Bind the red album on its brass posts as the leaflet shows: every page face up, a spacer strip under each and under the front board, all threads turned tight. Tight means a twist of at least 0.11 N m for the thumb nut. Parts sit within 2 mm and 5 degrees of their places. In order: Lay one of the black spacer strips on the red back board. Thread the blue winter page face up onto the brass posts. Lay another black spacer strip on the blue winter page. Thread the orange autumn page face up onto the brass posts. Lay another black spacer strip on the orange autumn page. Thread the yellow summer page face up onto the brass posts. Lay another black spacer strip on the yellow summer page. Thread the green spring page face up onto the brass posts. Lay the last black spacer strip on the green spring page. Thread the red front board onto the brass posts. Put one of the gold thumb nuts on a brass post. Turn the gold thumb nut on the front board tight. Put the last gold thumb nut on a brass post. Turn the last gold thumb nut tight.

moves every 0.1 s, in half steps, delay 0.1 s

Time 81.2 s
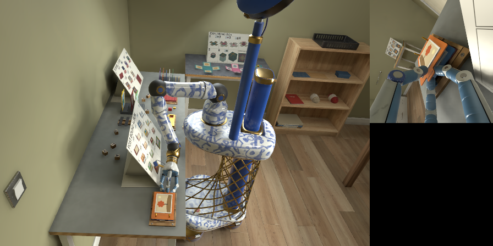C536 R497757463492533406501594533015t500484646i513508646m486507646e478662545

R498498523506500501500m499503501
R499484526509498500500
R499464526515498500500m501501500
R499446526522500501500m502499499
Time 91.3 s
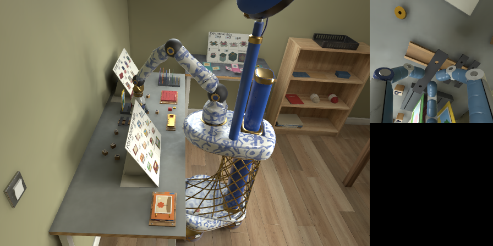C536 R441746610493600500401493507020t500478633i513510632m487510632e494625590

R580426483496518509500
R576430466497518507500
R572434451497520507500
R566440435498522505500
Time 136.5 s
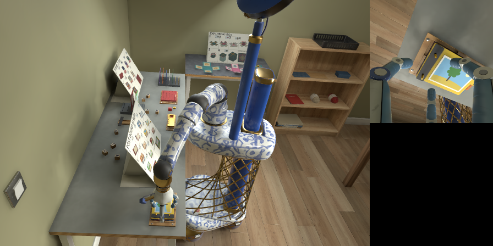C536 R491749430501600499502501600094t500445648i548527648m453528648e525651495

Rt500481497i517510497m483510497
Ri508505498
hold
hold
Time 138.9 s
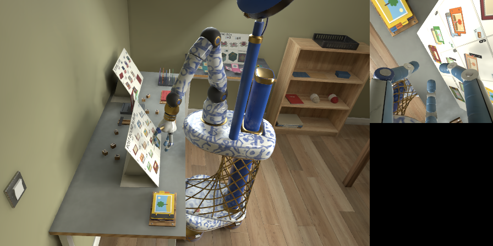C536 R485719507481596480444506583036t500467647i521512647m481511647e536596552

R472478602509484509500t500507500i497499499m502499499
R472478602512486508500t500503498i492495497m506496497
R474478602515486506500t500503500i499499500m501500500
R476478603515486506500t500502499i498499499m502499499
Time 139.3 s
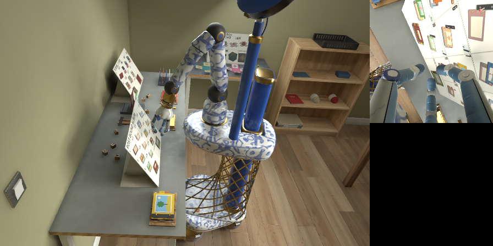C536 R480715526477596483436498577024t500477646i516510646m484509646e542594562

R476476603515488505500t500504499i498499499m503498499
R477478601517488505500t500501501i501501501m498501501
R476480603518486504500t500501500i499499500m500499500
R474480602517486501500t500502499i497498499m502499499
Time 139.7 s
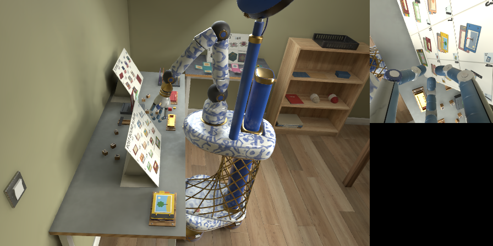C536 R475710552474596493428486568020t500480646i515509646m486508646e548592567

R472482602517486501500t500501500i502501500m498501500
R469486604517486501500m497502501
R467490604516486498500i503502501
R465492603514486498500
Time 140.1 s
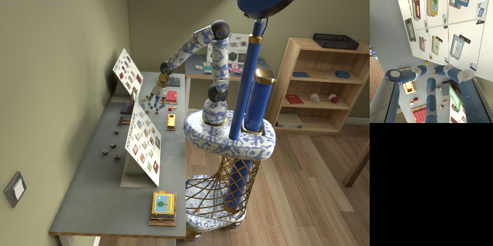C536 R469706575474597501421478557021t500481646i516509646m484509646e548592569

R461496603512484497500
R459498602511484496500
R457500601511484496500
R456502599510484493500
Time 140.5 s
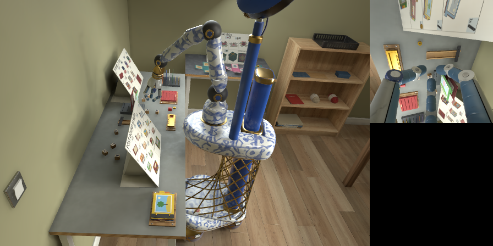C536 R462705597477597506414477545022t500481646i516510646m483509646e539594572

R454506598507484494500
R454508600507482494500
R452510599504482495500
R451512596502482495500
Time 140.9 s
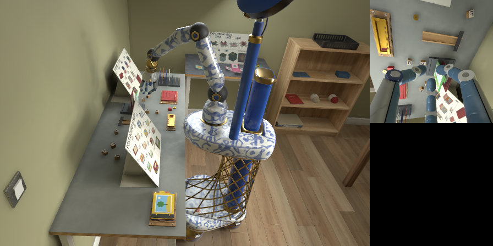C536 R453707619481598507407480532022t500481646i516510646m483509646e525599579

R449518595502480495500
R448524593501478494500
R449534591498478495500
R450542583498478495500
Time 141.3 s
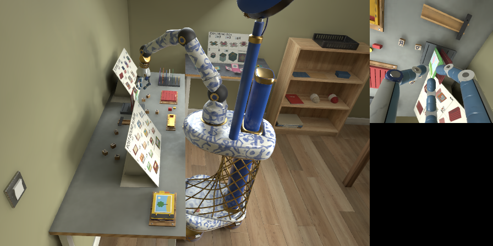C536 R442711640486599505402486517022t500481646i516510646m483509646e510610592

R457546568500480496500
R462546551499484497500
R474540534500488500500
R485528520500492500500
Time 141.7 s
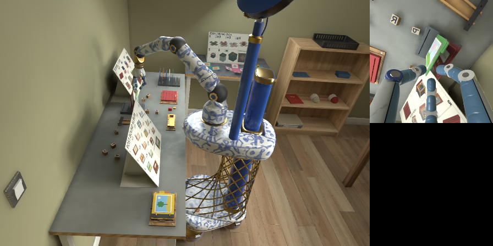C536 R434721654490600501401490504022t500481646i516510646m483509646e499627605

R490514507
hold
R498500499502500501500
hold
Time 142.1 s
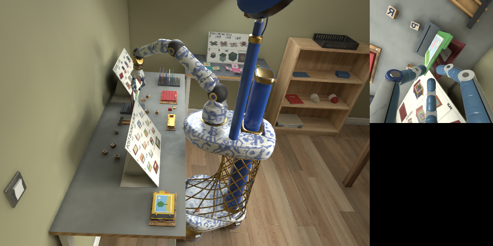C536 R432724656490600501400490501022t500481646i516510646m483509646e497631608

R500502500
R503514499
R503524497502500501500
R501528498
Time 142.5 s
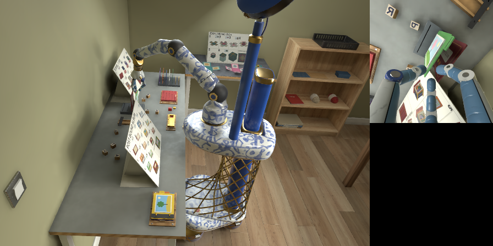C536 R432726656490600502400490501022t500481646i516510646m483509646e497632608

R500526500
R500524500
R500518500
R500510500
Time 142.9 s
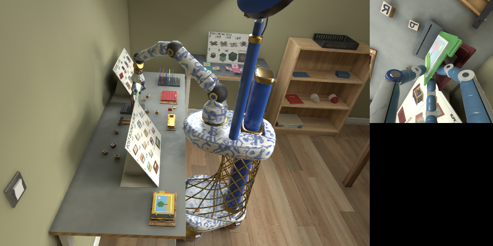C536 R432731656490599502401490501022t500481646i516510646m483509646e496633608

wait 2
Rt500502500i498499500m502499500
Rt500504500i497498500m504498500
Rt500504500i496498500
Rt500504500i496498500m504498500
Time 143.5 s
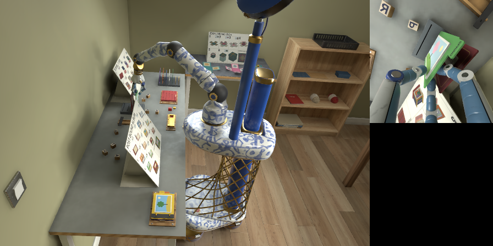C536 R432732656490599502401490501019t500483646i515509646m485509647e496634608

Rt500504500i496498500m504498500
Rt500504500i496497500m504498500
Rt500504500i496497500m504497500
Rt500499500i500499500m505497500
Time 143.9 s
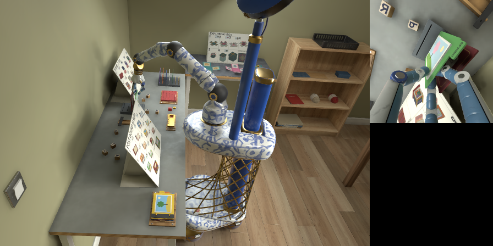C536 R432732656490599502401490501009t500487647i511507647m489507647e496634608

Rm505497500
Rm506496499
Rt500506498i494497497m505496496
Rt500512495i487493493m511493492
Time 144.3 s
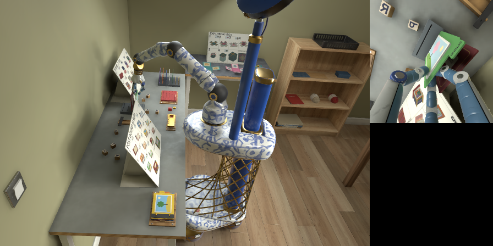C536 R432732656490599502401490501007t500486647i510506647m493505648e496634608

Rt500517492i482490488m516490487
Rt500516492i483489489m517488487
Rm517488487
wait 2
R500496500
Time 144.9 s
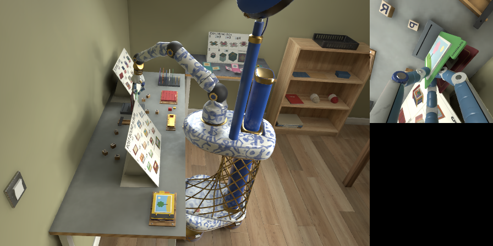C536 R432732656490599502401490501001t500489646i506505645m495505646e496634608

R500492500
R500488500
R500488500
R500488500
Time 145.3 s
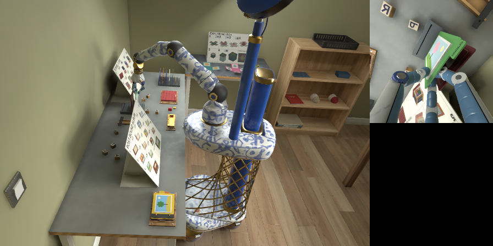C536 R432730656490599502401490501001t500489646i506505645m495505646e496633608

R501488498
R501488498
R500488500
Ri484490488m516488488
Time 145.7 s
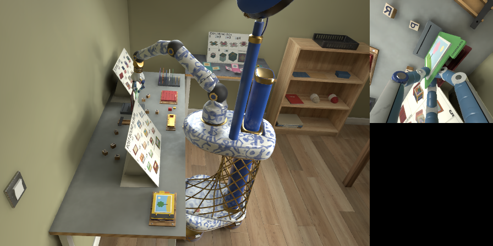C536 R432728655490599502401490501001t500489646i506505645m495505646e497632608

hold
hold
R505486493t500517490i481488486m519487485
R513470486500502496500t500520488i478486483m522486482
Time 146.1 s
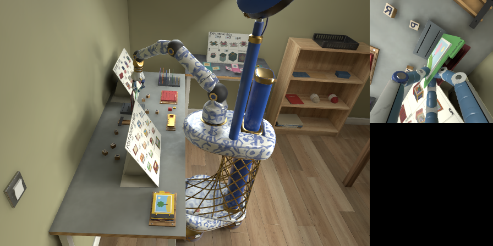C536 R433727655490599502401490501001t500489647i506504645m495504646e497632608

R528460466499506488500t500521487i478486482m523485481
R542458449497510483500
R554460432495514476500
R563464421495516472500
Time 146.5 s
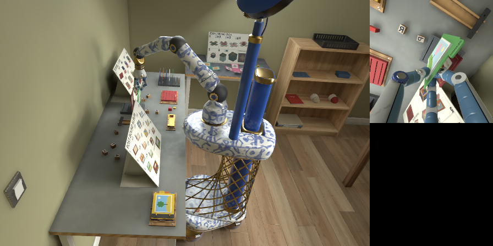C536 R440719647499600501400499506000t500489646i506504645m495504646e499625602

R566470415495516472500
R566474415492516473500
R564476415491518472500
R561476411489518471500
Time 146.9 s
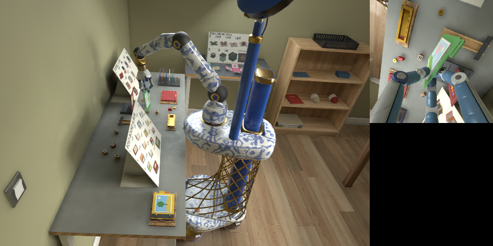C536 R454713628517598496403518518000t500489646i506504645m495504646e503616591

R558480410488518473500
R556482409487520475500
R554484403486520476500
R550488402484520477500
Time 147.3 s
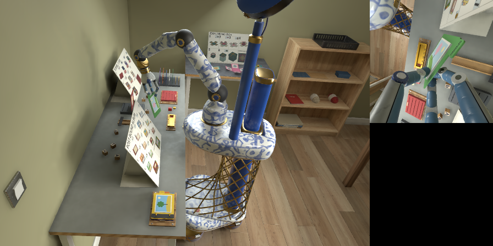C536 R467709608533593484412536529000t500489646i506504645m495504646e507610584

R545492399483522479500
R538496399482524481500
R535500395484524482500
R534502395483524484500
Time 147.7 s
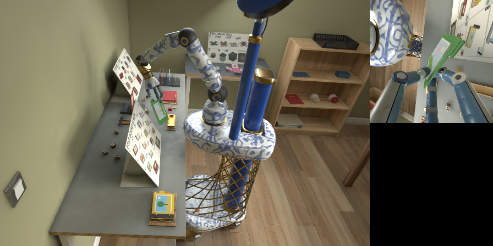C536 R475707588541586470422550537000t500489646i506504645m495504646e511607580

R530506393483524484500t499521487m523486482
R527508394482526486500
R525510393482526486500t499521487m523485480
R525512393482526487500t499521487
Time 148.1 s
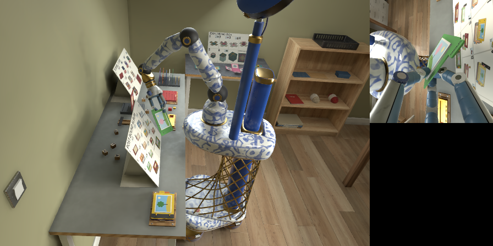C536 R483709562543576451437564544000t500489646i506504645m495504646e513605576

R525514393482526487500t499521487
R525516395483526488500t499521487
R525520393484526486500t499521487
R525522395484526486500t499521487
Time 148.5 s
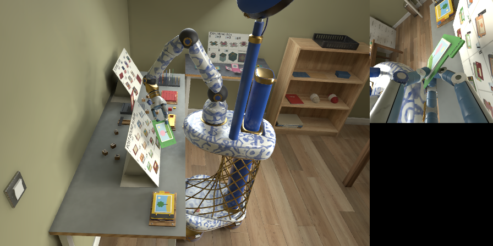C536 R487711541539566436450573546000t500489646i506504645m495504646e512605573

R525524395483526488500t499521487
R526526398483526488500t499521487
R524530397482526487500t499521487
R523534399482526487500t499521487e456538476
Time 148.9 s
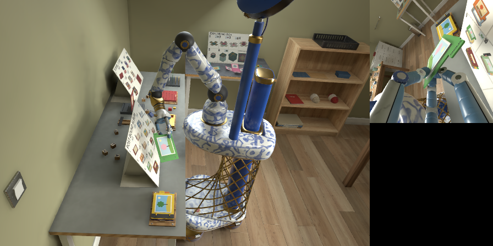C536 R493717514531553421468584544000t500489646i506504645m495504646e507609569

R523538399483526490500t499521487e449548473
R521542398483526490500t499521487e440560473
R517548403483524490500t499521487e432576470
R514554404483524490500t499521487e432592461
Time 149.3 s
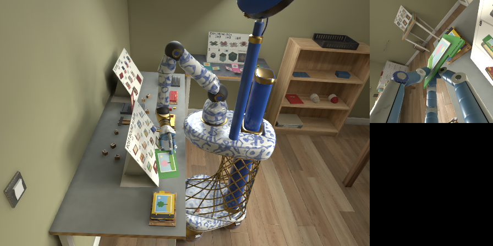C536 R498725492521539411483592536000t500489646i506504645m495504646e496619564

R513558407483524490500t499521487
R510562413483524490500t499521487
R505560424484522491500t499521487
R502556435485520494500t499521487
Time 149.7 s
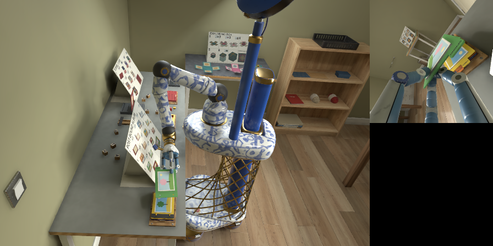C536 R500738471509526404496597526000t500489646i506504645m495504646e482641555

R502542457489514495500t499521487
R501528474493510497500t499521487
R499516487t499521487
Rt499521487
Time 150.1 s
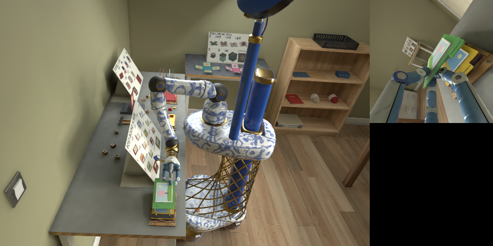C536 R500745463502518402501598518000t500489646i506504645m495504646e477659548

R500500500t499521487
Rt499521487
Rt499521487
Rt499521487
R500502496499502502500t499521487
R501508487497502503500t499521487
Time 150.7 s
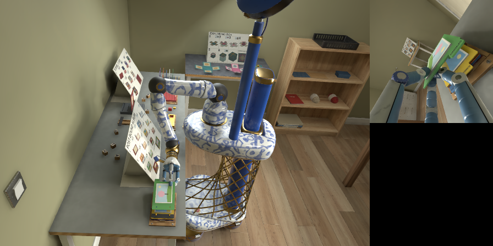C536 R500746462501518402501598518000t500489646i506504645m495504646e477660548

R503510479493502501500t499521487
R502512477493502501500t499521487
R502514481495500502500t499521487
R500514489497500501500t499521487
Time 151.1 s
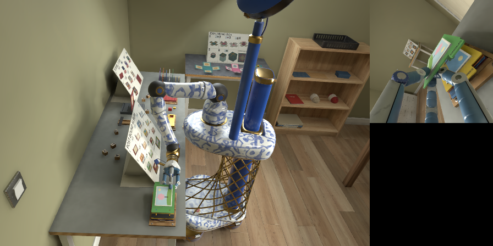C536 R500748458500515401500599515000t500489646i506504645m495504646e477665546

R500512496t499521487
R501510498t499521487
R500512500t499521487
R500514500t499521487
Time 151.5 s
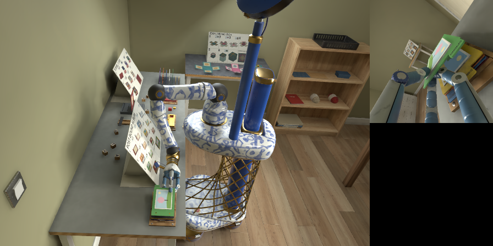C536 R500751457500513401499599513000t500489646i506504645m495504646e477669544

R500512500502500501500t499521487
R500510500504500500500t499521487
R500508500t499521487
Rt499521487
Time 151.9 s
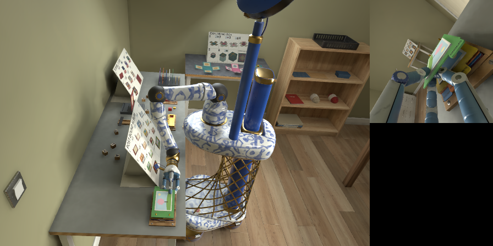C536 R500753457500515401499599515000t500489646i506504645m495504646e477671544

Rt499521487
Rt499521487
Rt499521487
Rt499521487
Rt499521487
Rt499521487
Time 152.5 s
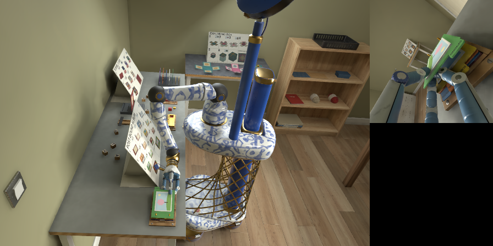C536 R500754457500515401499599515000t500489646i506504645m495504646e477671544

Rt499521487
R500500500502500501500t499521487
R502500501506500501500t499521487
R502500501512500499500t499521487
R502500501512500499500t499521487
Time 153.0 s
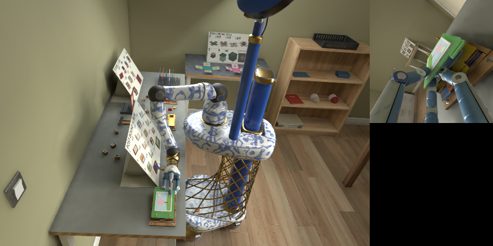C536 R500754457499519402499598519000t500489646i506504645m495504646e477669543

R499500502511500500500t500516491i482489487m518489486
Rt500506497i494496496m506496496
Rt500499500i501500500m499500500
Rt500499500i501500500m499500500
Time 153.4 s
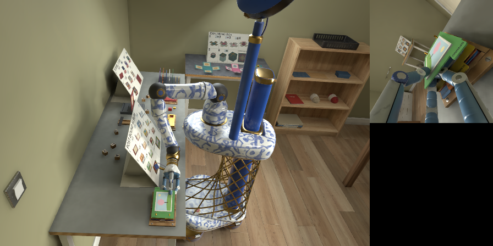C536 R500754457500524403499597524002t500489646i506505645m494505646e478665542

Rt500498500i501500500m499500500
Rt500498499i502500499m499500499
Rt500496500i505502500m495502500
Rt500495500i507503501m494503500
Rt500497500i508504501m494503500
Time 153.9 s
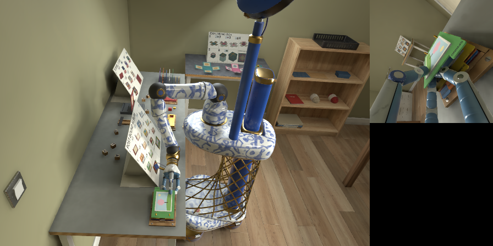C536 R500754457500524403499597524006t500485646i508506645m493506646e478665542

Rt500501500i507504501m496501500
Rt500502500i506504501
R499500506502500501500t500501500i505504502
R500500515i504505502
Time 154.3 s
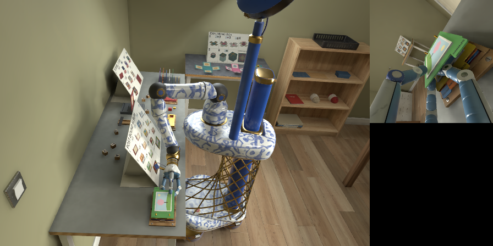C536 R500754457499525403499597525017t500483646i515507645m486508646e478665542

R500500520503500499500i503505502
R499500522i501504502
R499502522503500499500
R499500522i499504501
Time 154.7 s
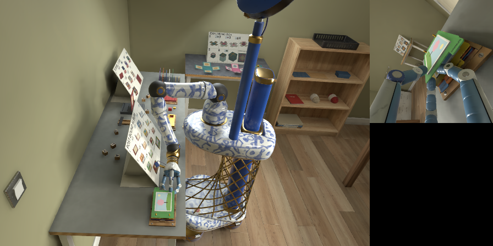C536 R500754461499526403499596526019t500483646i518508647m486508646e478663544

R500492524504500500500i498503500
R503480523508498501500i497500499
R505458518513494501500i498498499
R505436513518490499500i498497499
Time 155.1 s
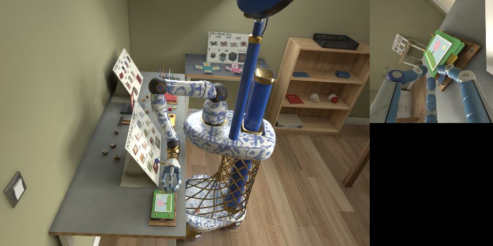C536 R500752466500530405499595530019t500483646i517511648m486508646e478658547

R509430510522490501500
R509434510520492500500
R506450507515494500500
R505466504509494500500
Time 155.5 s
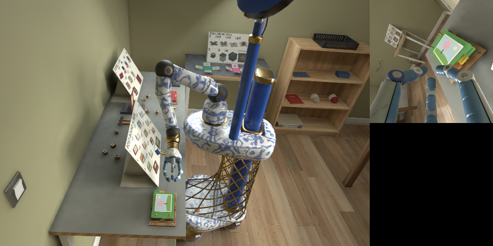C536 R502739469505543410496590543018t500483646i515509647m486508646e487635549

R502484501504496500500
R500494500
hold
hold
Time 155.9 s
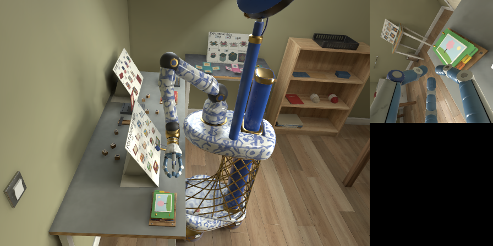C536 R502734469507548412495588547017t500483646i515509647m486508646e491628550

hold
Rt500491504i508504503m492505504
Rt500473506i526515506m473516507
Rt500452503i544525503m456525503
Rt500449498i546527497m453527497
Rt500465495i533519494m467519494
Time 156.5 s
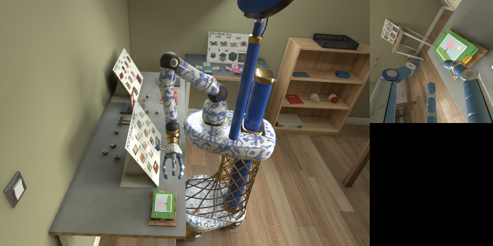C536 R502734469507547412495588547072t500456653i538522653m462522653e491628550

Rt500480495
Rt500491497
hold
R499498502t500506499i498499499m502499499
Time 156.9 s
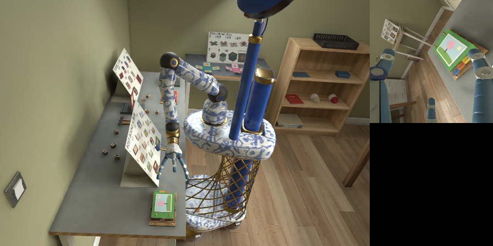C536 R502734469507547412495588547142t500418647i570541647m430540647e491628550

R499490513501498503500t500513500i493496500m507496500
R497480527504494506500t500513500i490495500m509495500
R491464546504490511500t500510500i491495500m509495500
R485454563505488513500t500506499i491495499m509495499
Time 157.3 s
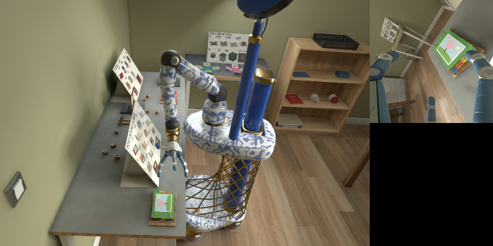C536 R502732472508549413492587548130t500429647i564537647m436537647e493625553

R480448579508484517500t500504499i491495499m508495499
R475444587508482517500t500504500i491494500m509495500
R469446589508484517500t500506500i490494500m510494500
R465448589510484517500t500508500i489494500m510494500
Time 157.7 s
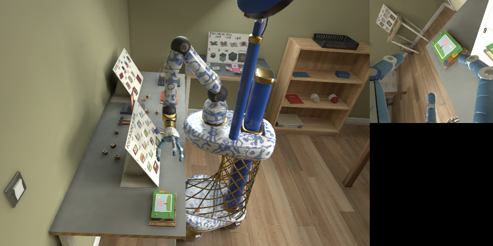C536 R499723486510553416479584551110t500435646i554531646m446531647e505611564

R463448589510482517500t500508500i490494500m510495500
R460450590510482517500t500508501i490494497m510494498
R458452591510482517500t500508501i490494493m510494494
R458452591511482516500t500508500i490494489m510494490
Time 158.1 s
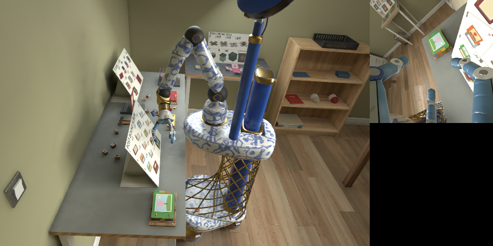C536 R490710508511561422459575553082t500446647i540523646m459524646e520601571

R458454591512482516500t500508499i489494489m511494488
R456456590512484516500t500510494i492495493m509495492
R451456590512484516500t500512490i497498497m503498496
R449458591513482515500t500512488i498499499m503499499
